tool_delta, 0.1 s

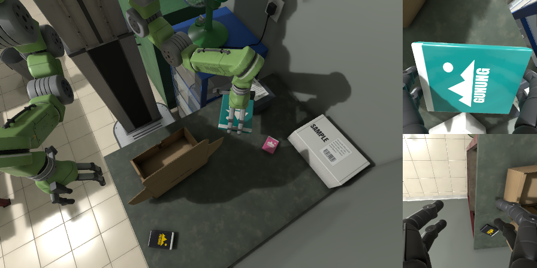R -347 636 107, 17 98 -11, 85 -9 53, 85, tips 19 -50 147, 18 51 147, -18 50 147, -18 -50 146. L 149 666 396, 6 100 -2, 14 1 99, 126, tips 18 87 137, 18 -84 139, -18 -85 139, -18 86 139. Base. Camera 799, 2 91 42, 100 -2 0

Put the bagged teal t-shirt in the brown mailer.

R500500500500500500501t500501500i500500500m500500500r500500500 L550489498500502523500t500499501i500504503m500505503r500494503 B500500500
